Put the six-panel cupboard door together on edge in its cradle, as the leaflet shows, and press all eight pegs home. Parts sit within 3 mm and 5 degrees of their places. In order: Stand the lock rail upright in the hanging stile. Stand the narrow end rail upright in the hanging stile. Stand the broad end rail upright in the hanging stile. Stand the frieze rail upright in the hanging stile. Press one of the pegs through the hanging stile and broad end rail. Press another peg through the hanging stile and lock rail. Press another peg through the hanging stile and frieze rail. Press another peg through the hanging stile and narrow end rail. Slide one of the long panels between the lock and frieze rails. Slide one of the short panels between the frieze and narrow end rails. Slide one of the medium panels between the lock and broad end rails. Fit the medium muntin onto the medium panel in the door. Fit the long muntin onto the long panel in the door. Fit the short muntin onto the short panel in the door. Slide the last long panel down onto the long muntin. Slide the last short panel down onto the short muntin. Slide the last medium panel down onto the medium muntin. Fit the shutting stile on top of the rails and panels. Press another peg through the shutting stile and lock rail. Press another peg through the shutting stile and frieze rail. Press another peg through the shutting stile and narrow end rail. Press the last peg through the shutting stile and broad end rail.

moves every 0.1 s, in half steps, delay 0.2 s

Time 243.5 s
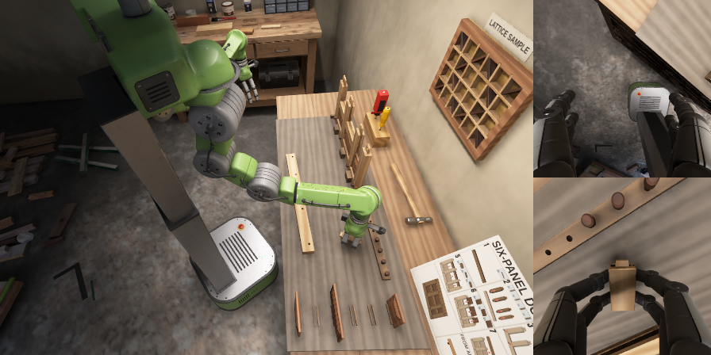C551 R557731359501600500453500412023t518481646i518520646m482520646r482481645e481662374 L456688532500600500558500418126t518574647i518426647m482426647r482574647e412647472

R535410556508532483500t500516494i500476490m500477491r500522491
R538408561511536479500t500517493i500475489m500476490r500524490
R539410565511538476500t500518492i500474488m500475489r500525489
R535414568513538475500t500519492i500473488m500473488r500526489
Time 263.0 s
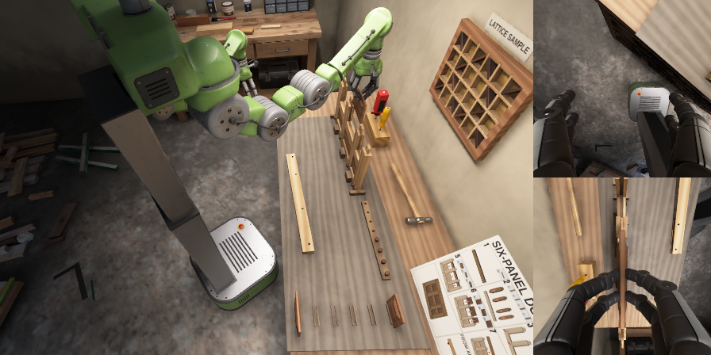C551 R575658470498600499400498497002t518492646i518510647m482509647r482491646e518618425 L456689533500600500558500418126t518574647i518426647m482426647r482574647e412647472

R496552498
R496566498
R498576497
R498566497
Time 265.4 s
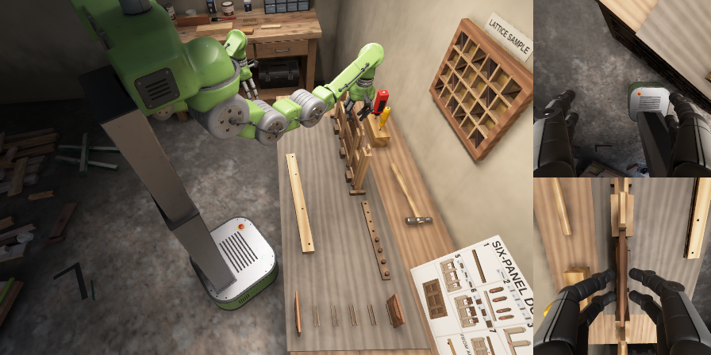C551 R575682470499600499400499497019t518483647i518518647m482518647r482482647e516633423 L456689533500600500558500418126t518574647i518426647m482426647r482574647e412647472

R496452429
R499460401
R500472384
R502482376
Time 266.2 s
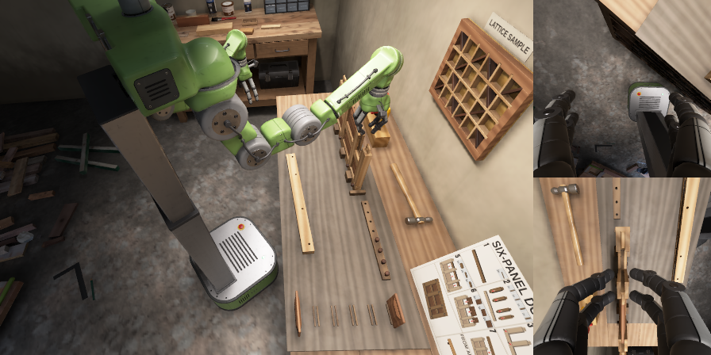C551 R576669436500600500400500497021t518482647i518519647m482518647r482482647e511633404 L456688532500600500558500418126t518574647i518426647m482426647r482574647e412647472

R503520377499502503500
R502526379
R500532380
R500536380
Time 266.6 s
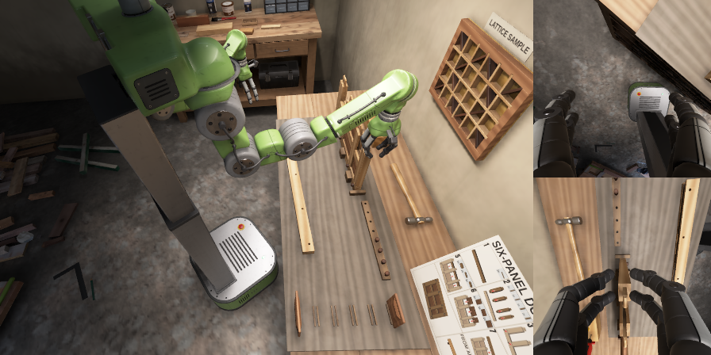C551 R577672406499600501400499498021t518482647i518519647m482518647r482482647e507635391 L456688532500600500558500418126t518574647i518426647m482426647r482574647e412647472

R500538384
R499542385497502499500
R498544388
R496550389
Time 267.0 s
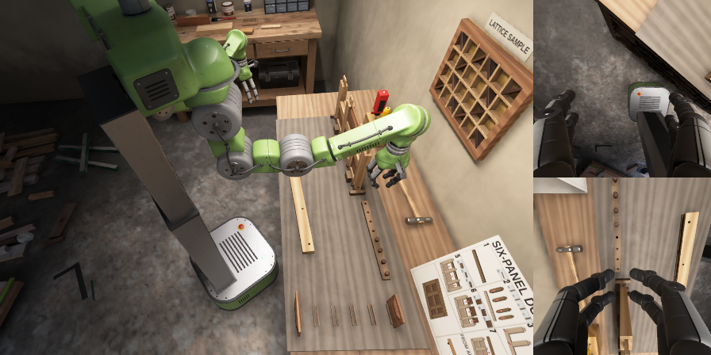C551 R577681380498600500400498498021t518482647i518519647m482518647r482482647e505640380 L456688532500600500558500418126t518574647i518426647m482426647r482574647e412647472

R497552391
R499552392499502498500
R497554393
R498556395500500496500
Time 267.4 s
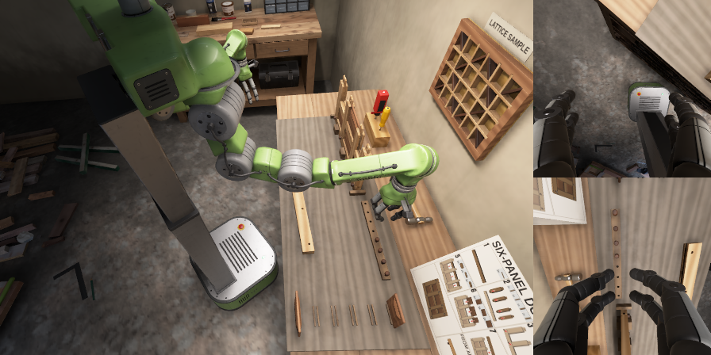C551 R577692356498600500400498499021t518482647i518519647m482518647r482482647e505646371 L456688532500600500558500418126t518574647i518426647m482426647r482574647e412647472

R497558401
R496554411
R497540436
R498524459
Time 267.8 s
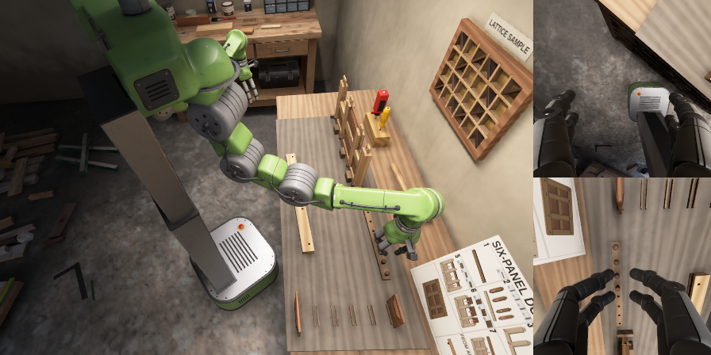C551 R577705333499600501400499499021t518482647i518519647m482518647r482482647e506650361 L456688532500600500558500418126t518574647i518426647m482426647r482574647e412647472

R498512482
hold
R497496502
hold
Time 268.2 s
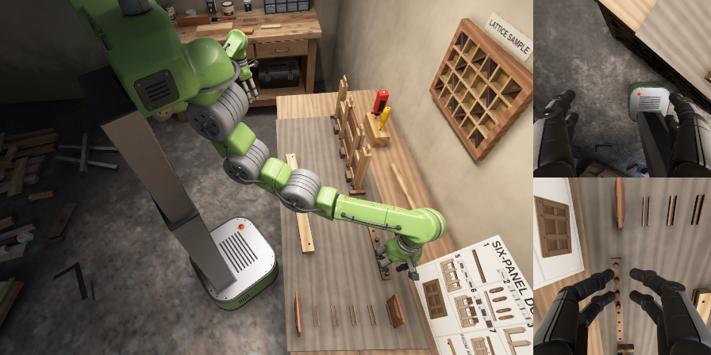C551 R577711325499600501400499499021t518482647i518519647m482518647r482482647e507651356 L456688532500600500558500418126t518574647i518426647m482426647r482574647e412647472

B499499500
B495492500
B486481500
B478469501
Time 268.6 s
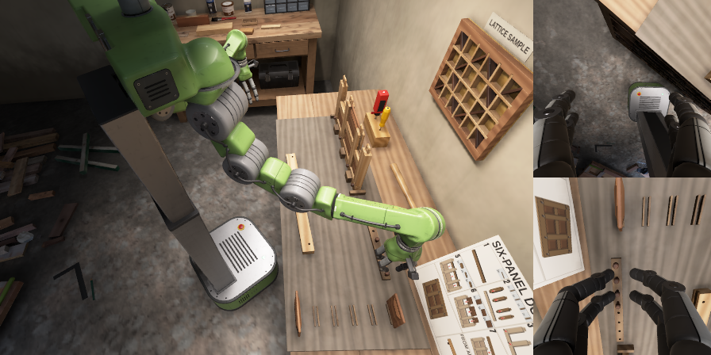C551 R577710325500600500400500499021t518482647i518519647m482518647r482482647e507651356 L456689532500600500558500418126t518574647i518426647m482426647r482574647e412647472

B472460501
B471458501
B473462501
B479471500
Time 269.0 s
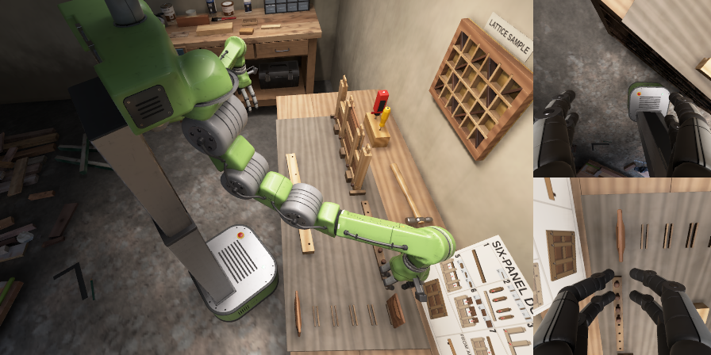C551 R577710308500600500400500499021t518482647i518519647m482518647r482482647e507651341 L455689515500600500558500418126t518574647i518426647m482426647r482574647e412647457

B489484500
hold
hold
hold
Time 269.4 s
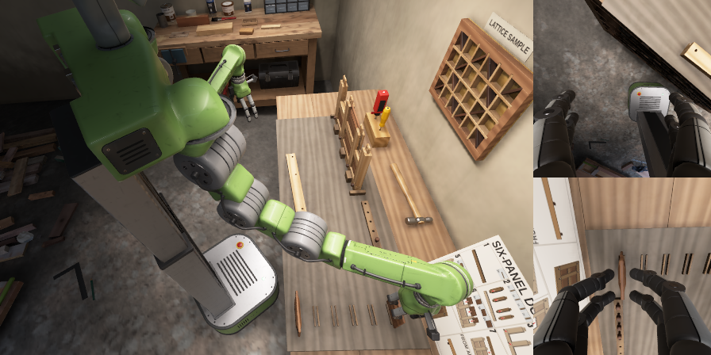C551 R577711293500600501400500499021t518482647i518519647m482518647r482482647e507651326 L455687499500600501558501418126t518574647i518426647m482426647r482574647e412647442

R500502496500502500500
hold
hold
hold
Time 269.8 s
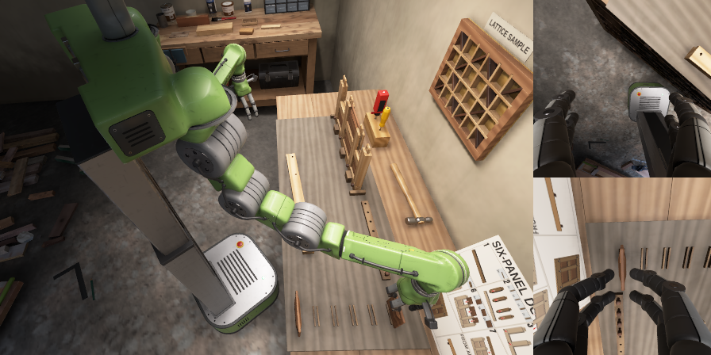C551 R578710297500600499400500500021t518482647i518519647m482518647r482482647e507651327 L455689503500600500558500419126t518574647i518426647m482426647r482574647e412647442

hold
hold
hold
R497510502
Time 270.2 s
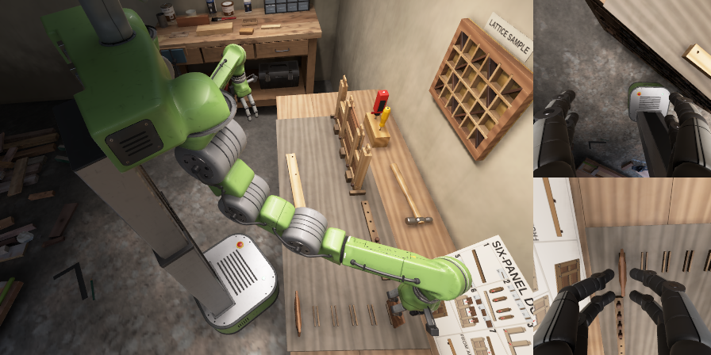C551 R578711295500600500400500500021t518482647i518519647m482518647r482482647e507651326 L455688501500600500558500418126t518574647i518426647m482426647r482574647e412647442

R496526498
R496534498
R497534502499498498500
R496528505
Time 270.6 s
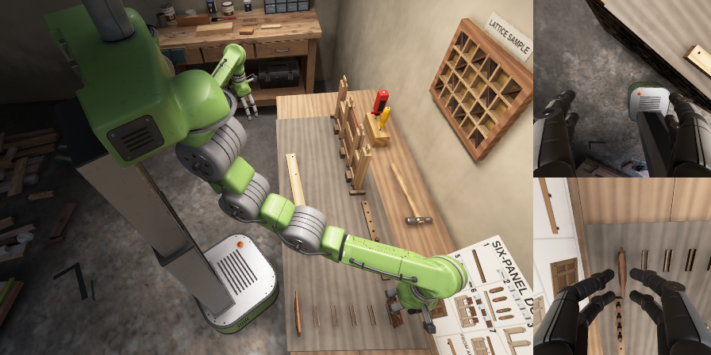C551 R578714296500600500400500500021t518482647i518519647m482518647r482482647e507652326 L455688502500600500558500419126t518574647i518426647m482426647r482574647e412647442

R497518502
R497508502
hold
R497498499
